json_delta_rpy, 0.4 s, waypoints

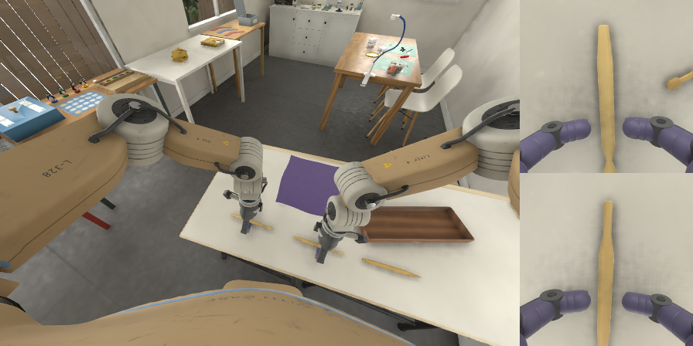R 284 -164 15, 0 0 -100, -97 25 0, 25, tips 0 -21 130, 0 21 131. L 344 58 15, -1 0 -100, 97 -26 -1, 25, tips 0 22 130, 0 -21 131. Base. Camera 93 6 599, 62 6 -78, 9 -100 0

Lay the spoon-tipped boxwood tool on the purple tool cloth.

{"right": {"position": {"x": 0.2, "y": 1.3, "z": -16.0}, "rotation": {"roll": 0.1, "pitch": -0.1, "yaw": 0.0}, "thumb": {"thumb_x": 0.0, "thumb_y": -0.2, "thumb_z": 0.1}, "index": {"index_x": 0.0, "index_y": 0.3, "index_z": 0.1}}, "left": {"position": {"x": 0.8, "y": 0.2, "z": -17.8}, "rotation": {"roll": 0.1, "pitch": -0.4, "yaw": 0.0}, "thumb": {"thumb_x": 0.0, "thumb_y": -0.1, "thumb_z": 0.6}, "index": {"index_x": 0.0, "index_y": -0.3, "index_z": 0.1}}}
